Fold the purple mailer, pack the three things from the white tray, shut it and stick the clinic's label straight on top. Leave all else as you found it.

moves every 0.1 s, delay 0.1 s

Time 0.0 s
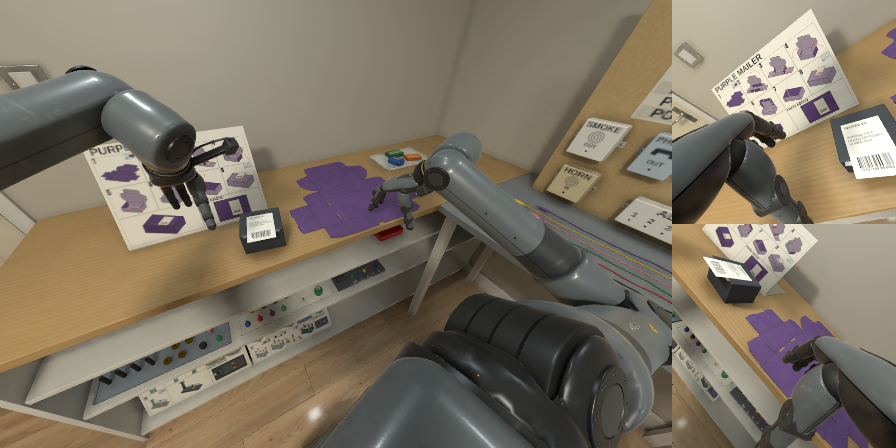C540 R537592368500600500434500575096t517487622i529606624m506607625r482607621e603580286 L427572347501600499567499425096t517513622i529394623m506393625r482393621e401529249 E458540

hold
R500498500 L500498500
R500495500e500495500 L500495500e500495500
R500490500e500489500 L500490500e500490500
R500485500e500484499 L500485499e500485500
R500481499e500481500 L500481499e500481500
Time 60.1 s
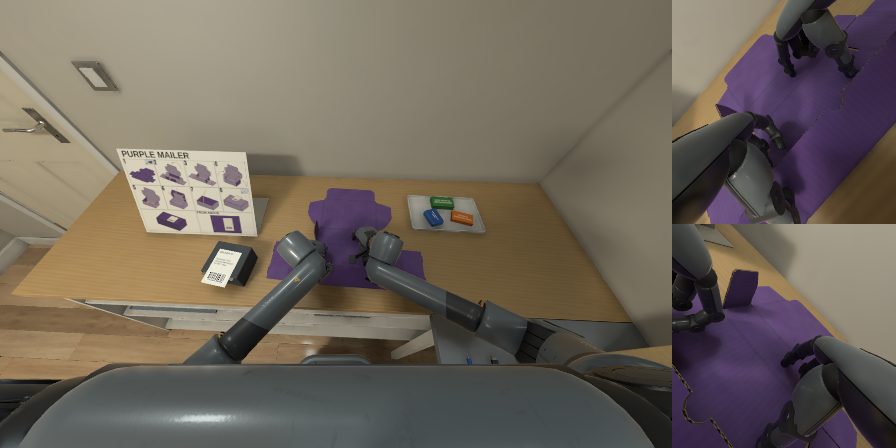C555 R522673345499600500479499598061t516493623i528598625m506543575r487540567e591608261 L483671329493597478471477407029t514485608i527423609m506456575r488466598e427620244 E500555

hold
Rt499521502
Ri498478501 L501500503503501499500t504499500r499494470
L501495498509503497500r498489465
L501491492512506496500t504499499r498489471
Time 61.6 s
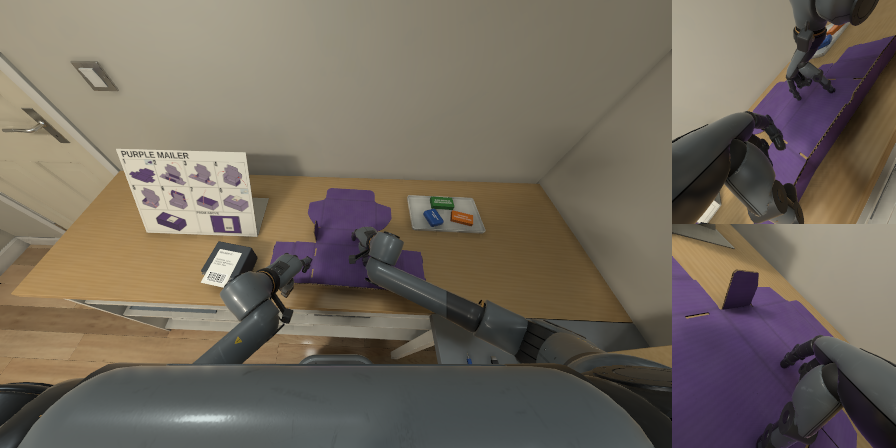C555 R522673345499600501479499598060t516494623i528596625m506543575r487540567e591608260 L471655312504599510455511411028t518484607i527423609m506456575r487460567e404606215 E500555

Ri498477501 L500502503
hold
L500507503
L501518503499500500500
L501527504
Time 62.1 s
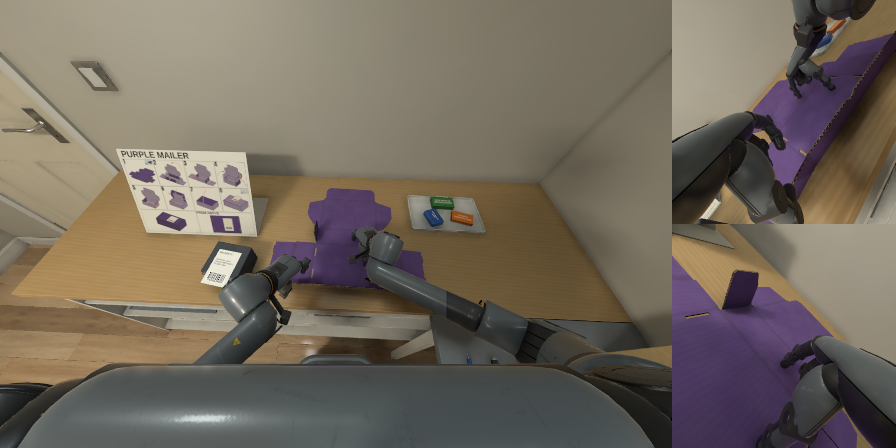C555 R522673345499600501479499598060t516494623i528596625m506543575r487540567e591608260 L470657311504599510455511411028t518484607i527423609m506456575r487460567e404606214 E500555

Rt501522503 L501530506
L501529509
L501526513
Rt501522502 L501522516
L501519516
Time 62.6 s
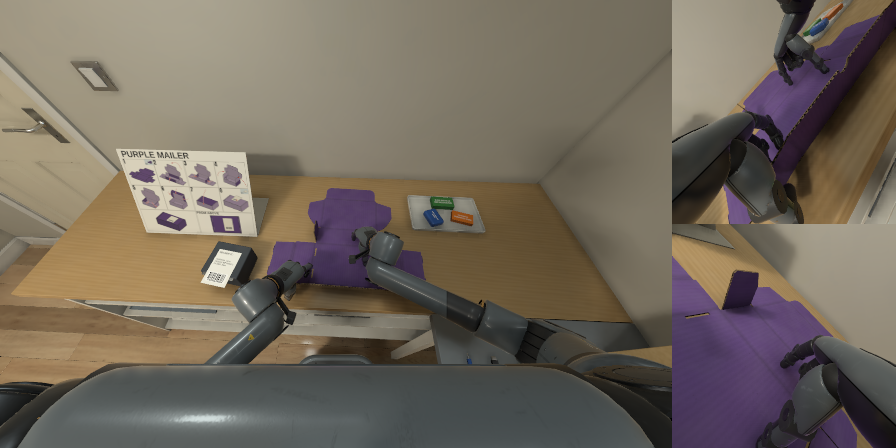C555 R522673345499600501479499598060t516494624i528596625m506543575r487540567e591608260 L471671315504599509455510411028t518484607i527423609m506456575r487460567e408609217 E500555

L500513515499501500500
L499504514500503499500
L500498514501506499500
Ri498477500 L503496515501511499500t500501500
L506495515501515499500
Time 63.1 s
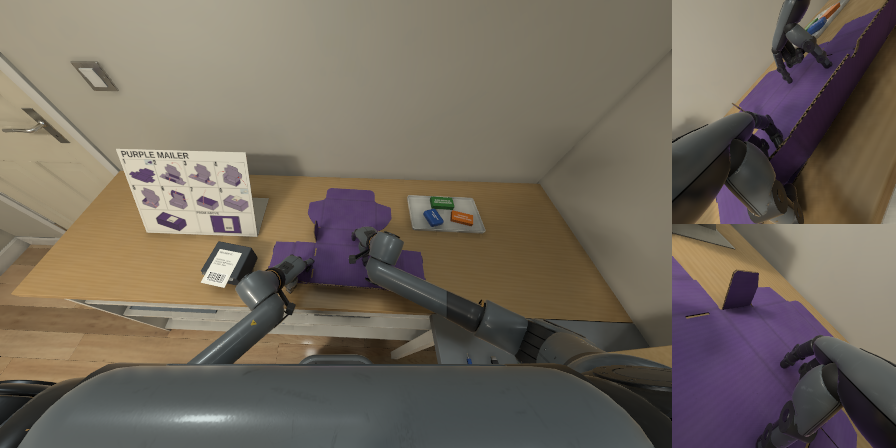C555 R522673345499600501479499598060t516494623i528596625m506543575r487540567e591608260 L471674321506599510449511415028t518484607i527423609m506456575r487460567e407611224 E500555

Rt502522502 L508495515501516498500
L511495515501517498500
Rt502522502i498479501 L513495514501518498500t499500500
Rt502522502i498480501 L516495512501518497500
L518496509499519495500
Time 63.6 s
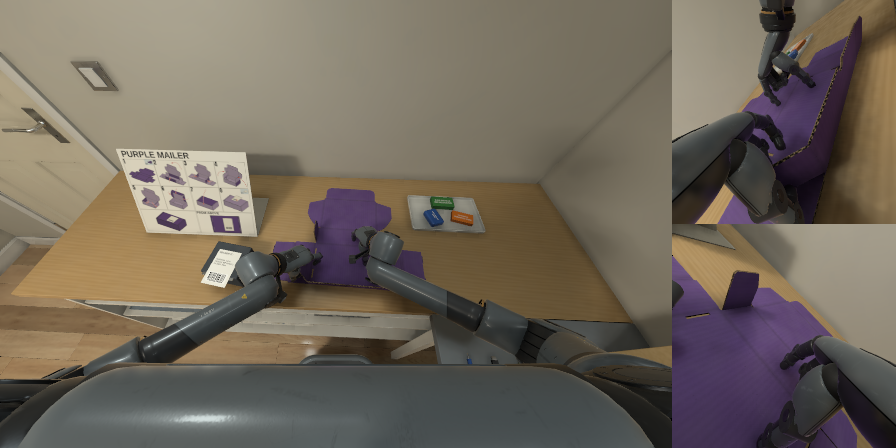C555 R522673345499600501478499598057t516495624i528594625m506543575r487540567e591608260 L477671327512599511426516435029t518485608i527423609m506456575r487460567e395604243 E500555

Ri498481501 L519497507497519494500
L520497505496519494500
L520498502495519495500t500499500
Rt503521502i498482501 L521500499495519495500
L521501497495519495500t501496499e512478543
